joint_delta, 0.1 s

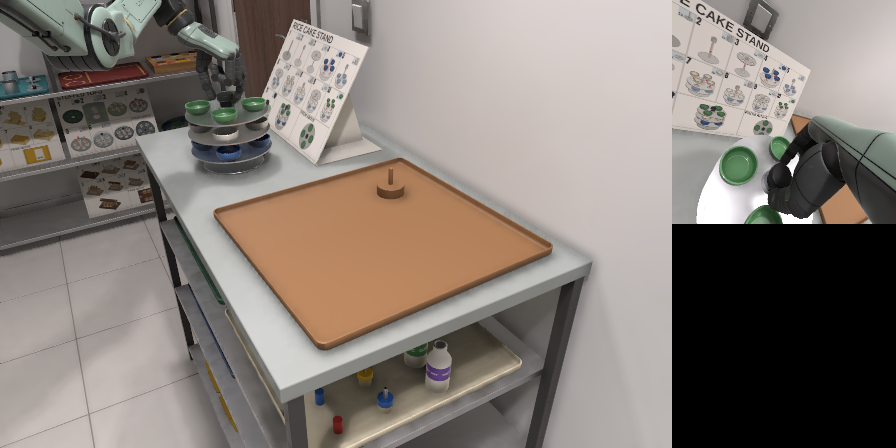R joints -41 48 53 -38 -99 85, 679 357 178, 0 0 -100, 64 -77 0, 25, tips 18 25 149, 21 85 150, 8 54 84, -13 50 74. Torso joints 760. Base. Camera -34 -709 562, 61 61 -51, 69 -72 -3

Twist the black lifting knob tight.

R500500500500500500493t481507500i519494500m500500500r500500500 B500500500
